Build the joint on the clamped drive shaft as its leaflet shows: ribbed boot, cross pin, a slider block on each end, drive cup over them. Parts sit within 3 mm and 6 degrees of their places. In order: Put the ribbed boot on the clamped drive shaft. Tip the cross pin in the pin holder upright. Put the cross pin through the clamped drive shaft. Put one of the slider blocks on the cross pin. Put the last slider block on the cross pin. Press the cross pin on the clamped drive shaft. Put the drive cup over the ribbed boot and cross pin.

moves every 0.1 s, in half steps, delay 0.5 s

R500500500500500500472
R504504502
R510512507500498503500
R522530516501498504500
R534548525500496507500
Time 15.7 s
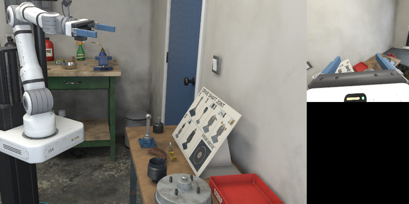C518 R460526522592506461461509408110e346521615

R545570526501494512500
R551588521502492513500
R552602513502492516500
R549608505503492518500
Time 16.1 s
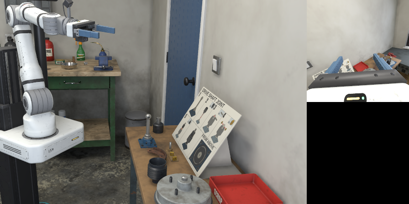C518 R461527523592507462462508408091e346521615

R544608499502492519500
R542608493503492518500
R539610488503490518500
R538610484502490516500
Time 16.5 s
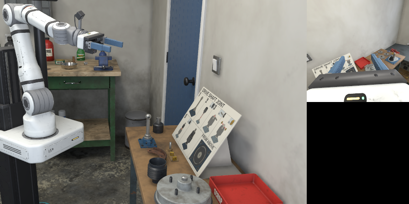C518 R469539527593513465464506407082e346519608

R534610479501490517500
R533610477502492519500
R532610476503492518500
R531610474503492518500
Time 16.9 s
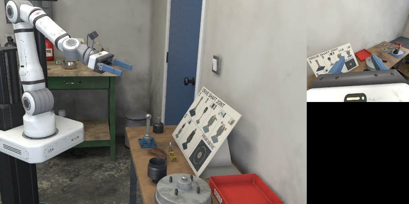C518 R479564527592527471469504405082e355515598

R529610473502492516500
R529608473502492516500
R527608472502492516500
R527608469502490519500
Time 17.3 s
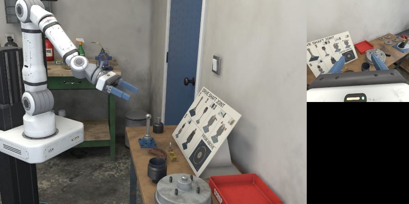C518 R487586523590538477475501403082e371513586

R526606468502490519500
R525606466503492518500
R521600469502494516500
R519588473502494513500
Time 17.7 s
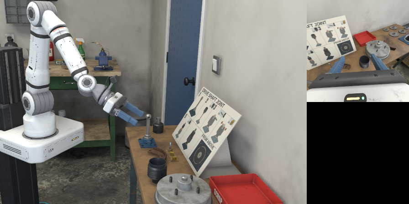C518 R493608518586548483481500402082e388516572

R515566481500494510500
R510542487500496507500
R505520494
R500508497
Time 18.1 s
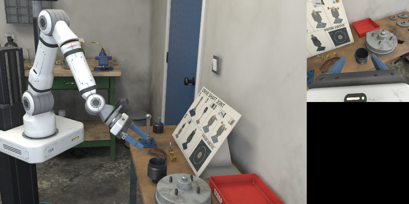C518 R498626512581558489487500401082e404523558

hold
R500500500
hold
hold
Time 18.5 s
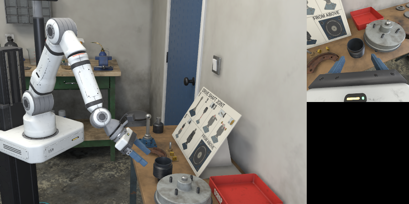C518 R502641508576564492490499400082e413530549

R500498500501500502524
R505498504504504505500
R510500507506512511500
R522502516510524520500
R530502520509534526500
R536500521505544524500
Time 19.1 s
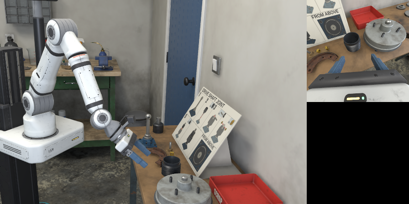C518 R502642507576564492490499400082e414531548

R533500520499548518500
R526500518496542511500
R521498514494532502500
R519498508493526498500e519506521
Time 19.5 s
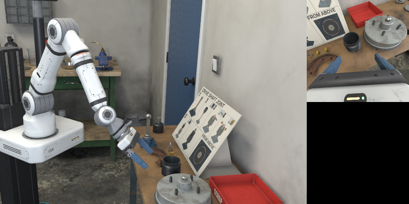C518 R503642508573568490485502401104e415530551

R516498508492522496500
R520496510490528493500
R526504515486536485500
R531498517484538479500
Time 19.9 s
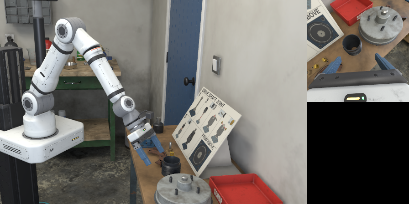C518 R510642513555578471454500411106e421530559

R525498513487528480500
R515498506492518486500
R505500504
R501498502
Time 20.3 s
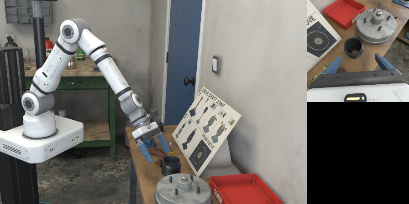C518 R514642514551575458439497421106e424531563

hold
hold
R504504495
R509512488
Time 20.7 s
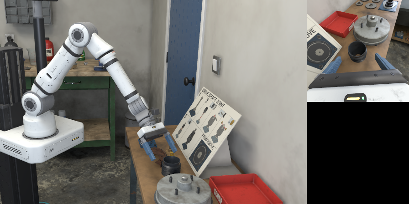C518 R519642517550565442424499435106e431534568

R519522478499500498500
R524532469
R527534467
R526534468500500500460
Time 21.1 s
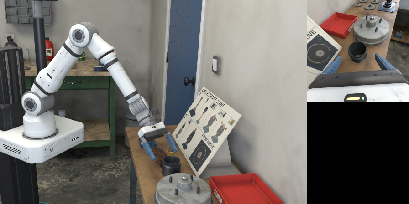C518 R519641517549564441424500436106e431535568

R520526477500500500460
R512516483500500500460
R504506492500500500460
R500500497500500500460
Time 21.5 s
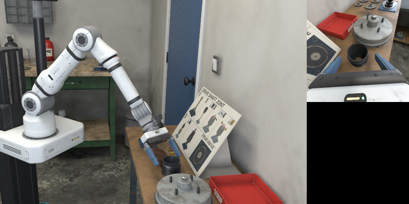C518 R523646513550563441424500436106e435538566

R500500500500500500460
R501500502500500500460
R500500500500500500490
R500500500500500500490
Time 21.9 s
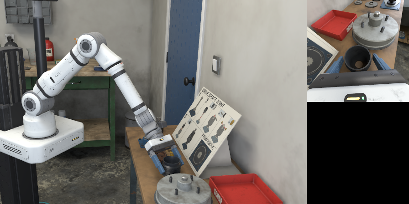C518 R527651509550564441423500436091e440544562

R500500500500500500490
hold
hold
R498490501
R500476503
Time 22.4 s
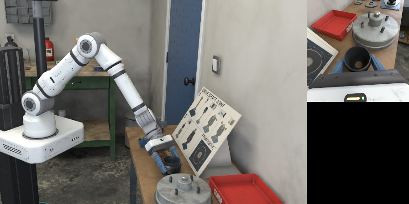C518 R527651508550564441423500436072e440544562

R497456512501494502500
R492442526504486505500
R483438553506472508500
R478444580510460510500
R472450599511450512500
R470452603510444510500
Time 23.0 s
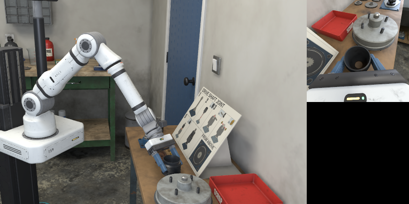C518 R527649508549564441423500436072e439543563

R470452606509442508500
R470454606508442507500
R470454606505442504500
R471454605506440501500
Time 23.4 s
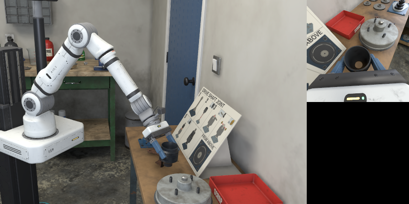C518 R524638518555568452436499424072e428533566

R473454606505440496500
R471454607504438495500
R471452607502438493500
R471452605504438492500
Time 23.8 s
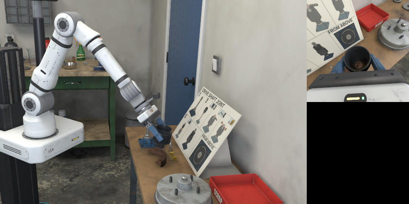C518 R518630536564573475464500407072e414524572

R472454602504440489500
R471458597503442488500
R475466587503448488500
R480480570503458490500
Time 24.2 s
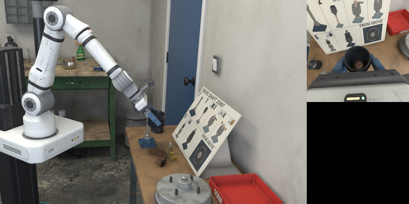C518 R511620559568573507509502400072e403519576

R488498544502472493500
R494510522502486496500
R498510507
R500506503
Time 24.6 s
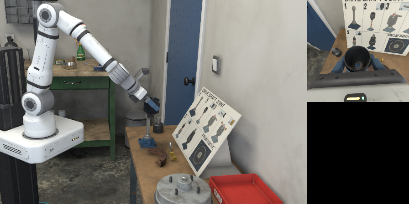C518 R505611580564568536548501412072e395517579

hold
hold
hold
R500508500
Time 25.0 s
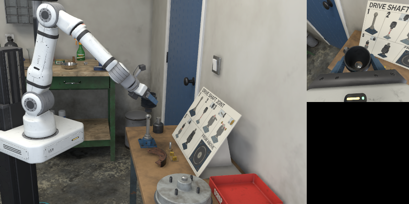C518 R502609590558565549565499424072e396517579

R499518498499498498500
R499528498
R502534499
R500546500
R500558500
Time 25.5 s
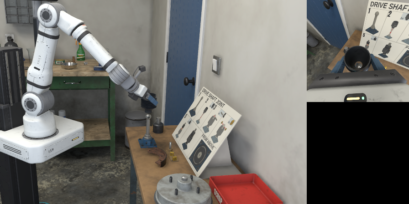C518 R502610590558564550566499425072e396517579

R500572500
R500582500
R500578500
R499564498
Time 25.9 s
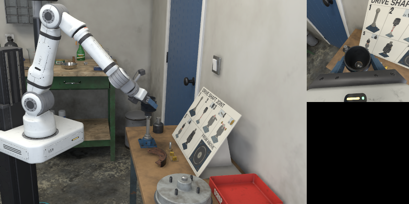C518 R502615590558564550566498425072e399518578

R497546500
R497532500
R500522500
R500518500
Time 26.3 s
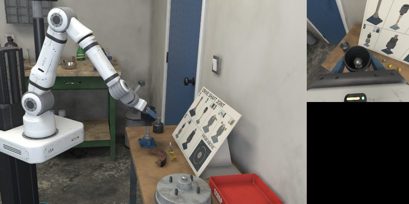C518 R502629590558564550566498425072e409521576

R500510500
hold
hold
R500500500500500500518
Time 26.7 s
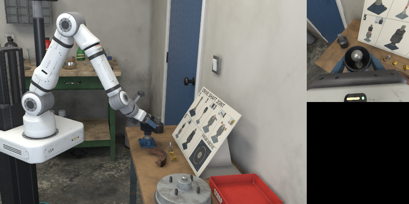C518 R502639590558564550566498425072e417525573

hold
hold
hold
R500500500
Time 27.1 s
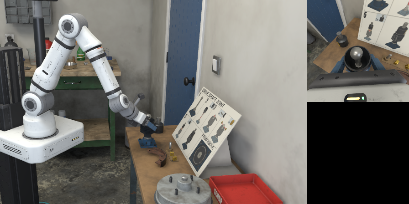C518 R502642590558564550566498425072e419526573

hold
hold
hold
R494494495
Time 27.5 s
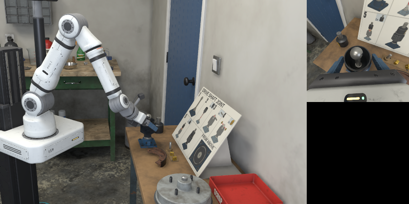C518 R502642590558564550566498425090e419526573

R487486490
R473470478
R463458468
R461456452500502500500
R472464436500502500460
R495486424501502502460
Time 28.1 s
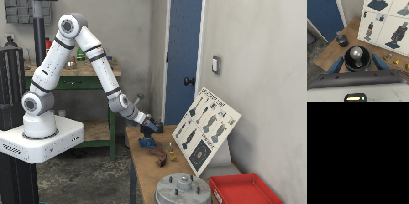C518 R502641589558564550566498425090e419526573

R520508417500504503460
R550530430500506503460
R571540448498508501460
R588546473498510501500
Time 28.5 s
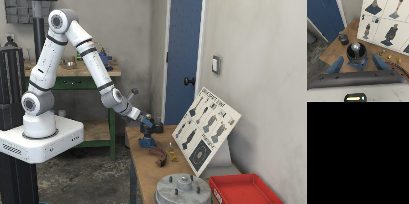C518 R495633582559564550566498425090e410522572

R594548491498512501500
R588544506500510500500
R573536510499510498500
R552524508
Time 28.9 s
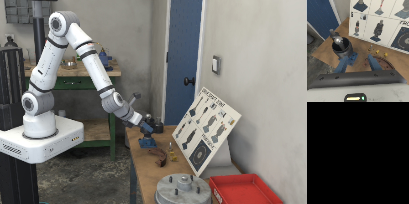C518 R500636567559565548564499423057e412524565

R532514509500504500500
R515506504500502500500
R506502501
hold
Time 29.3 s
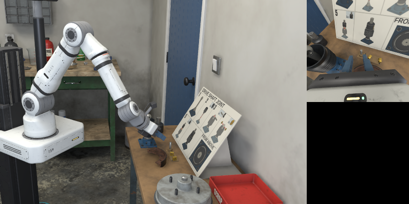C518 R518645565562565544558500419030e427533562

hold
R504504505
R508508507
R516514511
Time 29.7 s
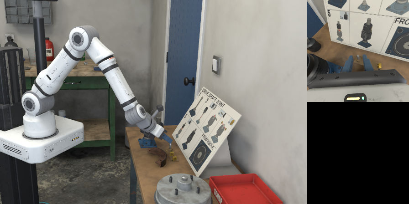C518 R524647566563565542556499417030e432537562

R518518511
R517516509500502500500
R512512509
R506506505
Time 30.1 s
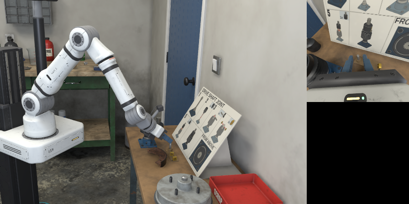C518 R524648567563565542556499417030e433538562

hold
hold
R499498498500500500470
hold
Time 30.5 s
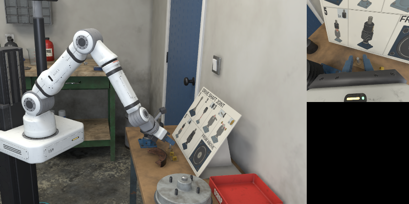C518 R528651569563565541556499417030e436540563

hold
hold
hold
hold
hold
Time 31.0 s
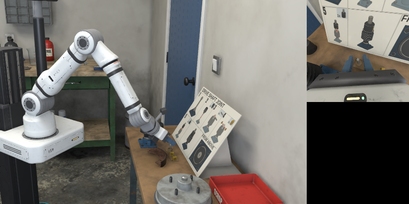C518 R528652569563565541555499417030e437541563

hold
R498488501
R498474501
R500448500
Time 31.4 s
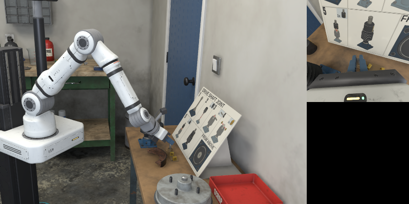C518 R528652569563565541555499417009e437541563

R500432503498498501500
R494422509491494504500
R484426522479486509500
R475436537465478514500
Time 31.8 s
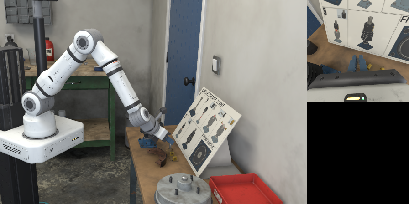C518 R528651569563565541555499417009e436540563

R468448547455472519500
R464458552450470523500
R463462553448468524500
R463466551448468524500
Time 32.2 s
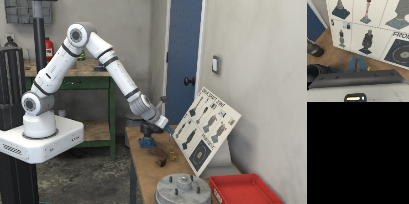C518 R528639570562567541557498418009e430534566

R463468548447468523500
R462472546447468523500
R462474546447468523500
R463478543447470523500
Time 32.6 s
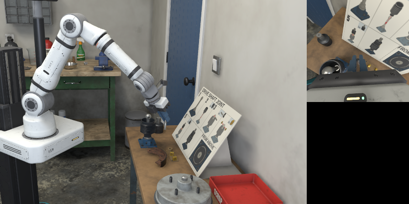C518 R521627580545585526573482434009e420526576

R464482542447470523500
R463490541447468523500
R465498539448468524500
R464510535448470524500
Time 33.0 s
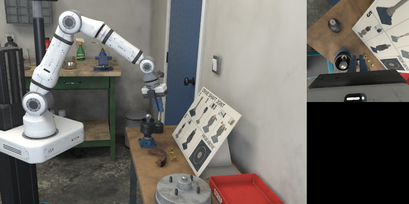C518 R513621589528596501588474460009e415523585

R465524529450470523500
R469542521455472519500
R472554513461476517500
R481550505474484512500
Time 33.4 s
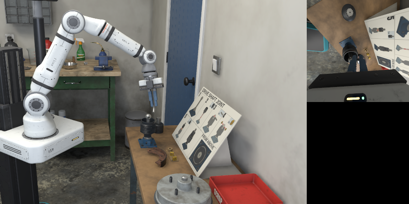C518 R506618598518594470597478489009e414523594

R488534501485492506500
R493516498494496502500
hold
hold
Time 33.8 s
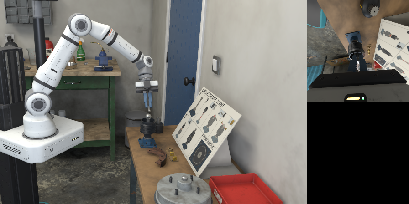C518 R499624603514581444599493513009e418527604

hold
R500500500497500500500
R500502497496500501500
R501502494
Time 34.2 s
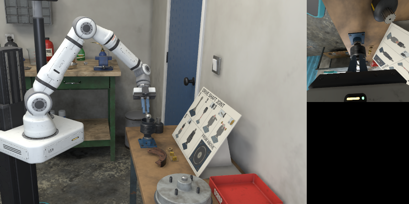C518 R497630604514576436598499520009e422531609

R501500492
R502500486
R502500483
R503500478
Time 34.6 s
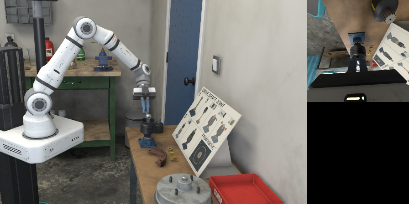C518 R497630604514575436598499520009e422531609

R506500465
R506502458497500500500
R506502458
R507502460
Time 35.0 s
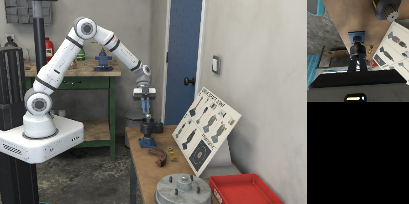C518 R498630602514575435598499520009e423531609

R506504465
hold
hold
R500498500
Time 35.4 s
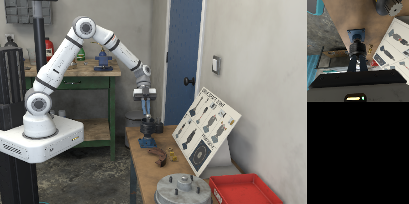C518 R498630599514575435598499520009e422530607

R499490518500500500500
R501484532503502498500
R510482533506504498500
R530488510514510495500
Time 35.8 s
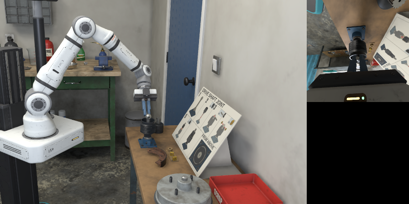C518 R499629596514575435598499520009e423530606

R554496489521514491500
R568506474532522486500
R569512465539528483500
R561516461545532481500
